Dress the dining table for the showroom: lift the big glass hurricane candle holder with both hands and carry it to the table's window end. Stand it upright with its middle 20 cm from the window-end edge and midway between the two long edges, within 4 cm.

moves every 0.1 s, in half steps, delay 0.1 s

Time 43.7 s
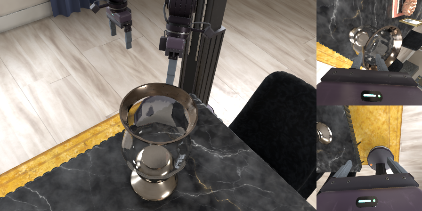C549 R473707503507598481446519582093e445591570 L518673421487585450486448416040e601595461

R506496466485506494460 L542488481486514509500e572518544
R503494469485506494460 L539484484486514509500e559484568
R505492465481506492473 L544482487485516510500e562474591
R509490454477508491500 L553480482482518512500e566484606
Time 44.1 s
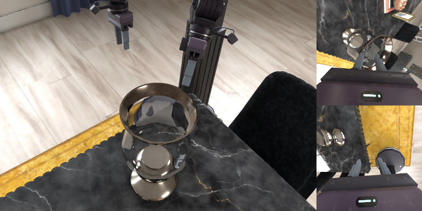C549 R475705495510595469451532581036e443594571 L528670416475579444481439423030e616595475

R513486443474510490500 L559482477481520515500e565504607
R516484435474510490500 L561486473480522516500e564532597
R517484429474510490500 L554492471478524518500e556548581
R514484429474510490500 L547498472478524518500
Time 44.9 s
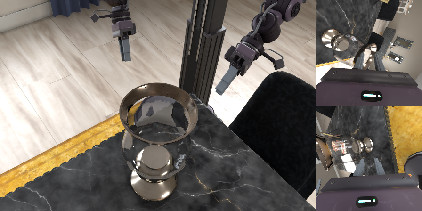C549 R480698467516575436469566569030e439604567 L547666404440551438479415451030e634606503

R514482435473510489500 L516530472477522516500
R514482435471510490500 L510536471478522518500
R511484441472510492500 L503542472478524518500
R510484446474510490500 L498546473477522516500
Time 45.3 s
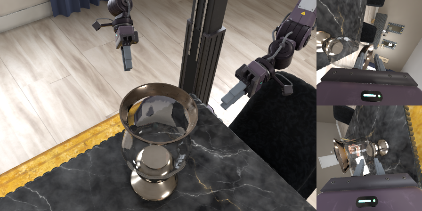C549 R483694452515558420480581555030e439613562 L550672397424532443483406470030e636616497

R508484450473510489500 L495552475478522518500
R507484455471508490500 L494558477480522516500
R506488466478508492500 L495550481482518512500
R503492482485506494500 L497534490488512510500
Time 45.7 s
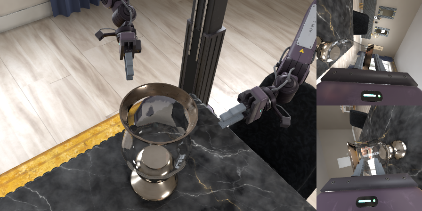C549 R485690439513538408491592537030e441624556 L549685390411511456493401490030e631633479

R504494492489504496500 L499524496492508506500
R502496496490502498500 L499520498494506505500
R503496495490502498500 L502520493493506504500e492542494
R502498493492504496500 L504522489491506502500e504564520
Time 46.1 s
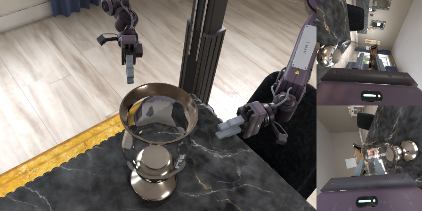C549 R486689436511530405495595530030e441627555 L549691388408504461497400497030e628641475

R502498493492504496500 L499518496494506505500e504570530
L495510504e501540517
R500500503
L498498504500500500500
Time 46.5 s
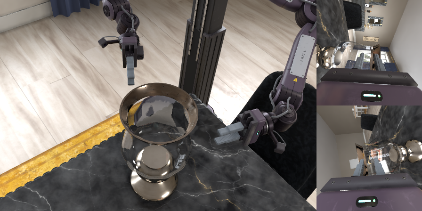C549 R486688434509526404498597526030e442629554 L549694387407500464500400500030e628651479

hold
hold
L501502502
R503502503
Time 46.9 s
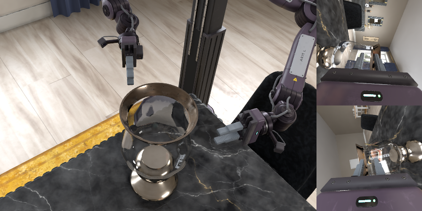C549 R486688434509526404498597526030e442629554 L548694387407500464500400500030e628651479

R502502506
R502502506
hold
hold
L499490498504504486470
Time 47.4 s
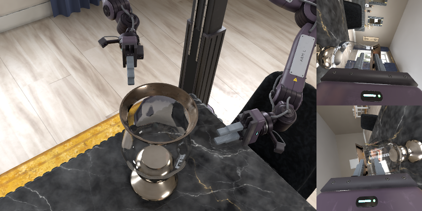C549 R486688434509526404498597526030e442629554 L549694387407500464500400500030e628651479

L495480497508510472500
L490474498509512467500
L486468496509512467500
L488464495509512467500
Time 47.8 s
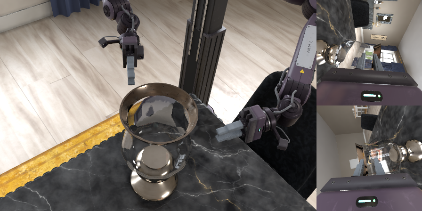C549 R486688434509526404498597526030e442629554 L548690386406517470483401496015e629638476

L491464495509510467500
L492470496509510467500
R500500500 L491478495509512470500
R495508481 L475504485505508481500
